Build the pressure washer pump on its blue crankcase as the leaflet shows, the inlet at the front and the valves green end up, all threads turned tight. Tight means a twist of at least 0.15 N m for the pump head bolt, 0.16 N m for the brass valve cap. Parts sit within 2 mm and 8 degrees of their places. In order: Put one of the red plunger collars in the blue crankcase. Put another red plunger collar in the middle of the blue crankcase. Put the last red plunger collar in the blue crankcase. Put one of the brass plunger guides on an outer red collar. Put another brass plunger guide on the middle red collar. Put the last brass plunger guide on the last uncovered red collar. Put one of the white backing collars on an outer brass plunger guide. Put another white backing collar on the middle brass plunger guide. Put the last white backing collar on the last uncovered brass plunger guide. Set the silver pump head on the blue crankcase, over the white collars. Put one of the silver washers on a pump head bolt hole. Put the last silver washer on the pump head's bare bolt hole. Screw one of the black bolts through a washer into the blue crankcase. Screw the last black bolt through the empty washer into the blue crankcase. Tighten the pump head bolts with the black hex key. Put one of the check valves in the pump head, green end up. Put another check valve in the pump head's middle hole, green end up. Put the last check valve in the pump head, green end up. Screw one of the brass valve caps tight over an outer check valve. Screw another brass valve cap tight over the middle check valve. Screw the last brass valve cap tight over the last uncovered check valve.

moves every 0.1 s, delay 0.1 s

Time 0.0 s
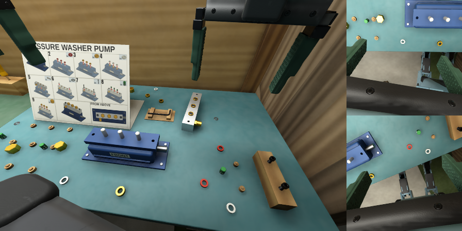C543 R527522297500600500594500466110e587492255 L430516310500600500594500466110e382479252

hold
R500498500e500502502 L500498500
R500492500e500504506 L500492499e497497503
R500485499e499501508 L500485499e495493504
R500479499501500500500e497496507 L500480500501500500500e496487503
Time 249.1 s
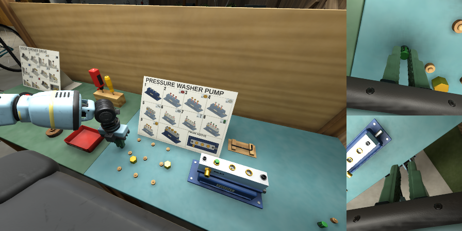C543 R592555268500600500571500430013e640524213 L440627339500600500599500483013e381541300

L509469497500501500500
L518459494e501486501
L530457490501502500500e509483508
L541462486e519482516
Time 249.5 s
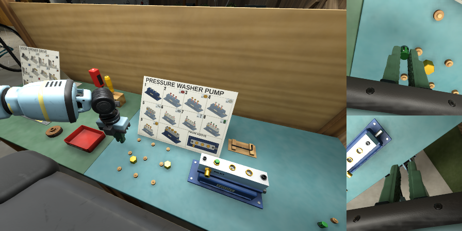C543 R592555268501600500571500430013e640524213 L446612337500600501598500482013e381537299

L548469484500502500500
L552475483499503500500
L553478482500502500500
L554479481500502500500e542481523
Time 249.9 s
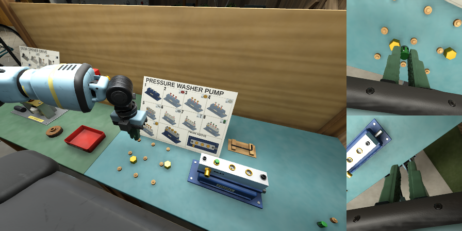C543 R593555269501600500571499430013e640524213 L467599330500600501598500478013e392530308

L554479481500503500500
L554479482
L554479482500502499500
L554479483500503499500e551484510
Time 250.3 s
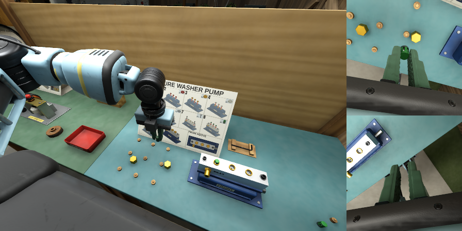C543 R593555269501600500571499430013e640524213 L491589322499600502597501475013e413522318

L555481482e555483506
L555484481500502500500e556488503
L556489481500503500500e556493500
L556497480499503500500e558496496
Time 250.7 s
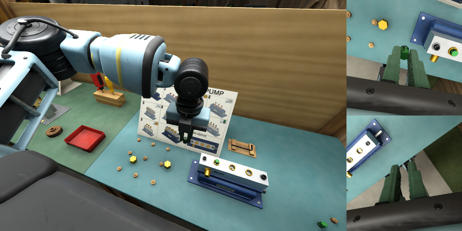C543 R592555268501600500571500430013e640524213 L513582314500600501596501472013e437516321

L556506480500502499500
L554514480500502499500
L550520481
L545520484500502499500
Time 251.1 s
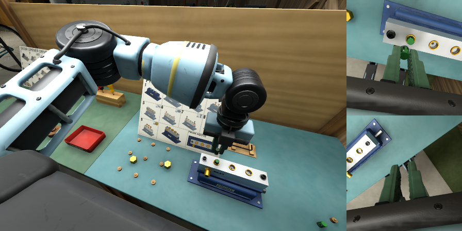C543 R593555269501600500571499430013e640524213 L538584305499600500595501468013e463517318

L532515489500502499500e533510489
L519510494
L508504498
L502502500
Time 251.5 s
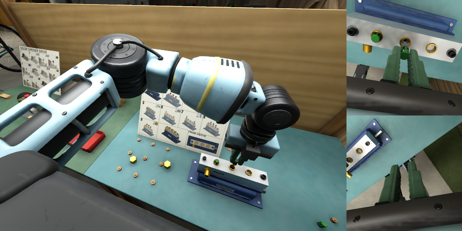C543 R592555268500600500571500430013e640524213 L553591299500600500594500466013e478522313

hold
hold
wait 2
L499505500
L499511500
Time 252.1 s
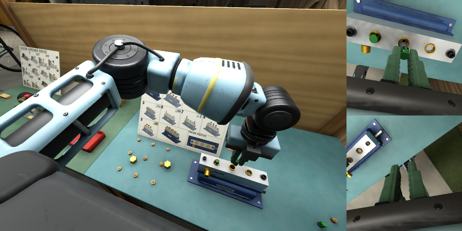C543 R592555268500600500571500430013e640524213 L553591300500600500594500466013e478522313

L499512500
L500510500500501500500
L500509500
L500509500
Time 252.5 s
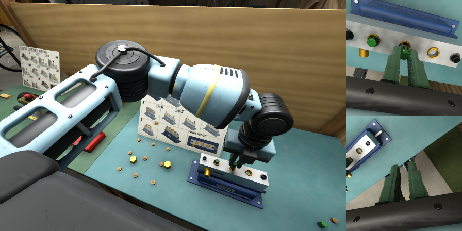C543 R592555268500600500571500430013e640524213 L553595300500600500594500466013e479525314

L500508500
L500507500500500500511
L500504500
hold
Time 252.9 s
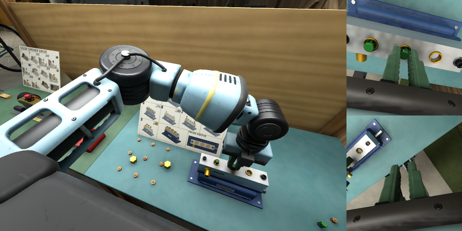C543 R592555268500600500571500430013e640524213 L553599300500600500594500466020e479527314

hold
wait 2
R504507500 L500493500
R509516499500500501515 L499484501500499500500
R518529498 L491472502500498500500e490481501
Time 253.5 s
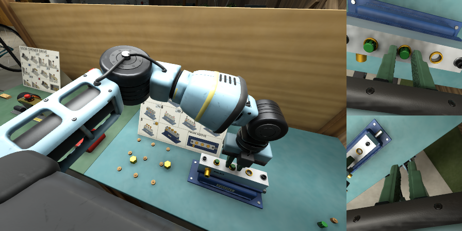C543 R593556268501600500571499430013e640525213 L553598299500600500594500466024e479527314

R525542497500499500500 L480463503500497500500e478474504
R529549497500498500500 L466464506500495500500e465475508
R530552497500498500500 L453472509499494500500e452480511
R531553498501498500500 L446477510499493501500
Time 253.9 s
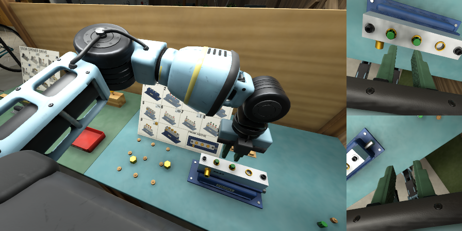C543 R603573267499600500572500431028e642533203 L544584301500600501596500470024e469517316

R531553498501497499500 L444480510500493501500
R530555497500497499500 L444481510500492501500
R526556497500498500500 L444481510499492501500
R518555499501498500500 L444482510499492500500e441492494
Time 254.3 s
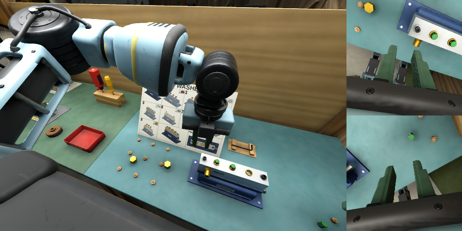C543 R617597266500600499575500434028e643541193 L520574306500600501598500481024e444511319

R509551500 L444482510500493501500
R504539501500499500500 L443481510500493501500
R501524501500499500500 L443482510499492501500
R500511501 L444482511500492501500
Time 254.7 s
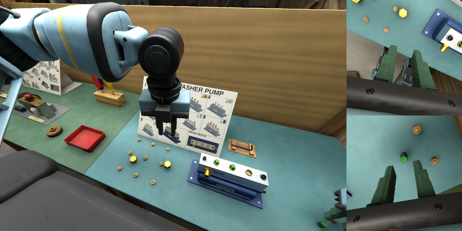C543 R622619265500600499576500436028e642546193 L495566310500600500600500492024e418509315

R500503500 L445482510500492501500e448506476
Re500496501 L448483509499493501500e454507474
L454485508499494501500
L467489507500495501500
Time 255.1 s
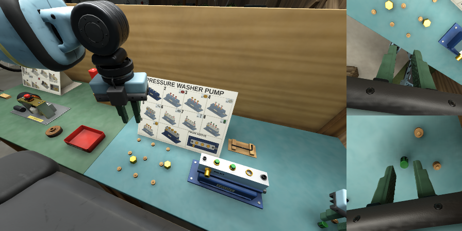C543 R622622265500600500577500436028e643545194 L471558314500600500600500504024e395512305

L480494505
L491497503
hold
L500500500500499500500
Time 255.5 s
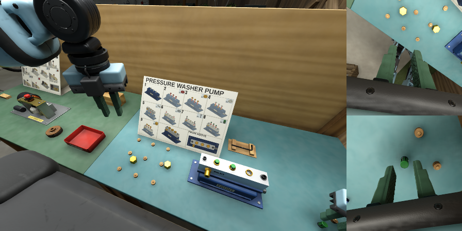C543 R622622265500600500577500436028e643545194 L461555316500600500600500508024e387515300

hold
hold
R499506499
R497511498
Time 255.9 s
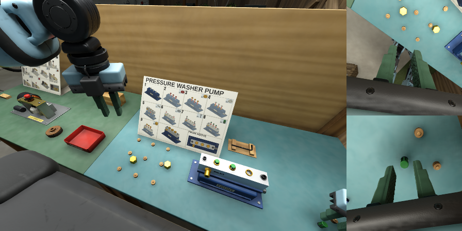C543 R622622265500600500577500436028e643545194 L461555316500600500600500509024e387515300

R498513498
R499512499
R500510500
R500506501
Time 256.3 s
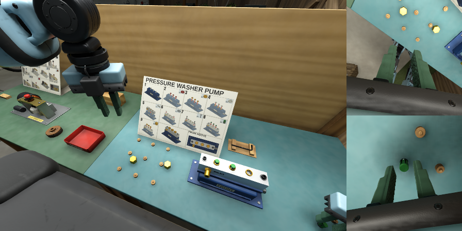C543 R622626264500600500577500436028e642546195 L461555316500600500600500509024e387515300

R500503500
hold
R500500500
R500500500500500500472
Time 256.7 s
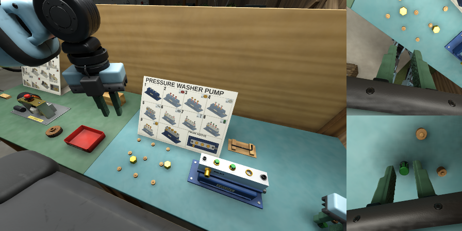C543 R622628264500600500577500436028e642547195 L461555316500600500600500509024e387515300

hold
hold
hold
hold
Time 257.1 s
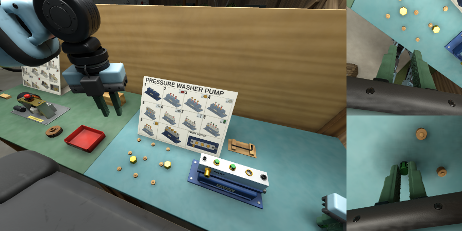C543 R622629264500600500577500436013e642547195 L461555316500600500600500509024e387515300

hold
R500492500
R498483501
R493469503500499500500
R487458507500497500500
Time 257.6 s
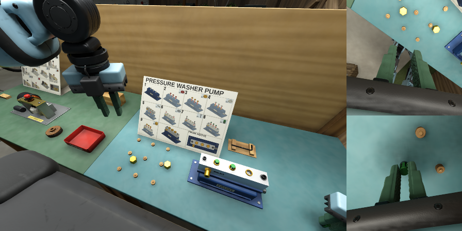C543 R621626264500600500577500436013e642546194 L461555316500600500600500509024e387515300

R475456513500497500500
R464460518499496500500
R457465522499496500500e499490539
R455469523500496500500e496488544
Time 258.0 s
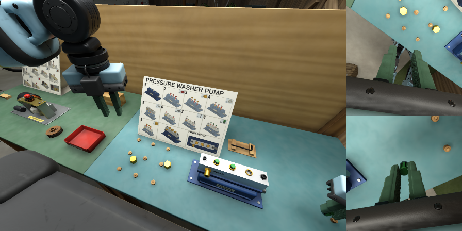C543 R611606270500600500580500440013e643543201 L461555316500600500600500509024e387515300

R454470523500496500500e493488547
R453471523500496500500e488488551
R452474526500496500500e484488552
R451482527500496501500e479489553
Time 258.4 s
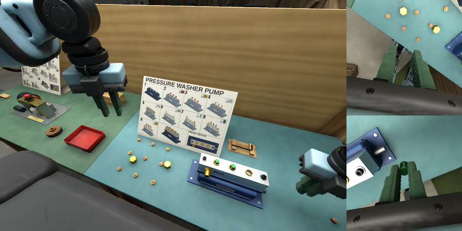C543 R593594279500600500583500444013e639537221 L461555316500600500600500509024e387515300

R453497526500496501500
R458509523500497500500
R470510517
R483508510501499501500
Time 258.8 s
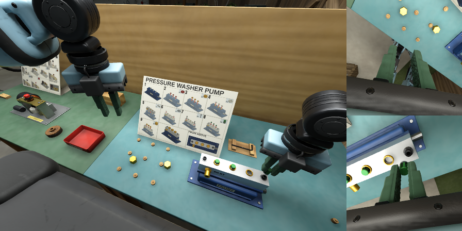C543 R570590292500600499586499449013e629535243 L461554316500600500600500509024e387515300

R493504504501499501500
R498502501
hold
R500500500
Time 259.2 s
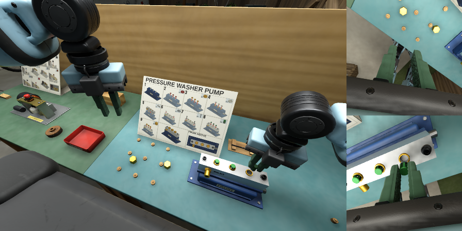C543 R565592295500600500587500450013e626537248 L461554316500600500600500509024e387515300

R500500500
R500505500
R500511500
R500512500
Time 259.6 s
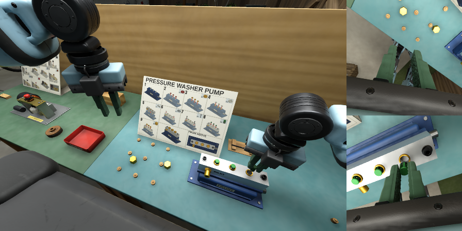C543 R565594295500600500587500450013e626537248 L461554316500600500600500509024e387515300

R500510500
R500509500
R500509500
R500509500
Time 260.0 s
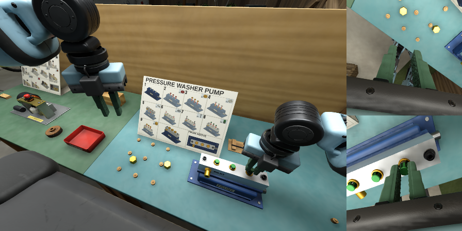C543 R565598294500600500587500450013e627540248 L461554316500600500600500509024e387515300

R500507500500500500511
R500504500
hold
hold
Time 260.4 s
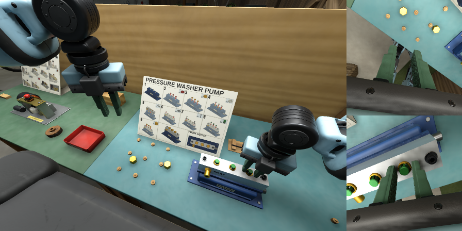C543 R565601294500600500587500450024e626541248 L461554316500600500600500509024e387515300

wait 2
R500493500e500493500
R500486500500500500515
R500484500
R500486499
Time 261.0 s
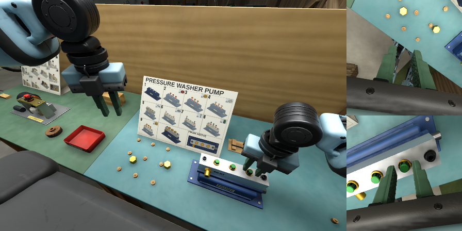C543 R565598294500600500587500450032e626539248 L461554316500600500600500509024e387515300

R500491500
hold
hold
hold
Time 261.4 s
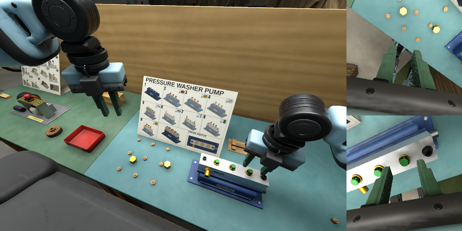C543 R565594294500600500587500450039e626537248 L461554316500600500600500509024e387515300

B502499504
B505497514
B510494528
B516492542
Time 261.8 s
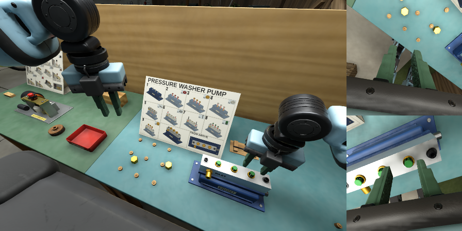C543 R565594295500600500587500450039e627537246 L461554316500600500600500509024e388515301

B520490553
B524489562
B526488568
B526487571
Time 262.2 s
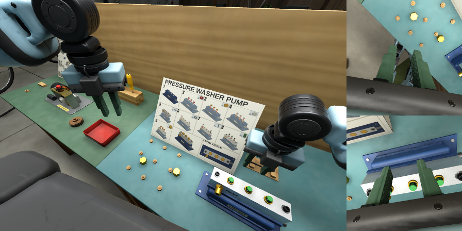C543 R565594295500600500587500450039e626537243 L461554316500600500600500509024e388515302

B526487570
B525488566
B522490558
B518492548
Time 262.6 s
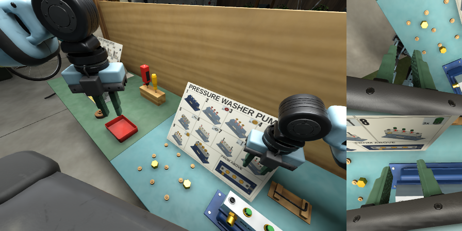C543 R565594294500600500587500450039e626537244 L461554316500600500600500509024e388515301

B513493536
B508496523
hold
hold
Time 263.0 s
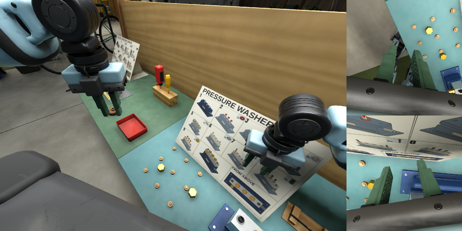C543 R565594294500600500587500450039e626537247 L461554316500600500600500509024e387515300

R500499499 B500500500
R504499494500499500500
R510499487500498500500
R519498475500493500500
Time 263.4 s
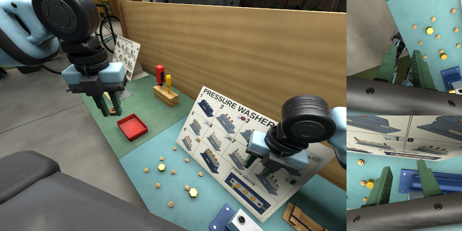C543 R566594293500600500587500451039e627537247 L461554316500600500600500509024e387515300

R526496464501488499500
R535497459502483499500
R542501460502479499500
R549508470502478499500e519504434
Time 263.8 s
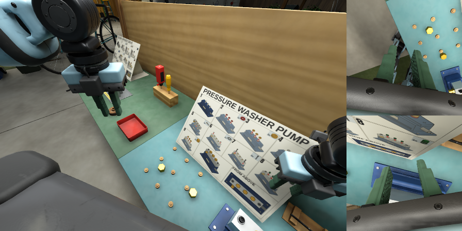C543 R579592277501600503596500471039e637538230 L461554316500600500600500509024e387515300

R554514484503478499500e512505438
R555519497505477500500
R554523508506477500500
R553525517507477500500
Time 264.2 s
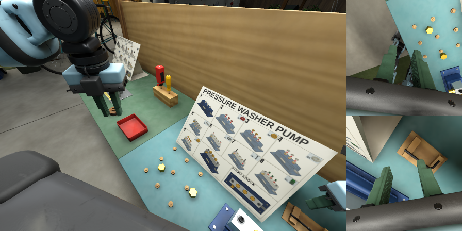C543 R603599272499600509600501505039e643541203 L461555316500600500600500509024e387515300

R550526523509477501500
R546527528510477502500
R541526532511478503500
R529522536510480504500
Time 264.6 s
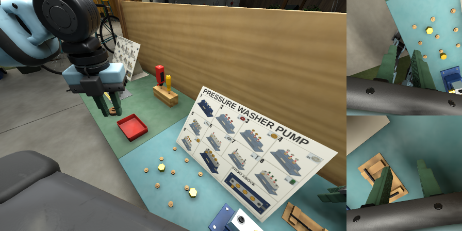C543 R624611282491597520592501539039e643544195 L461555316500600500600500509024e387515300

R516517537508483504500e499507527
R501510534506489503500e499503528
R489505530504495501500
R480503533502498500500
